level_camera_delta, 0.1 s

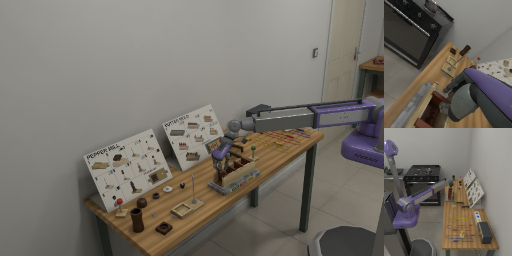R 111 890 1472, 5 100 3, -77 5 -64, 21, tips 15 29 123, 21 66 123, 3 65 123, -8 31 78, -18 32 71. Base. Camera 1865, -2 40 91, 100 5 0

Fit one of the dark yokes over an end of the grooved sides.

R503478512500504500504t500498500i502502500m502502500r500500500l500500500 B500500500
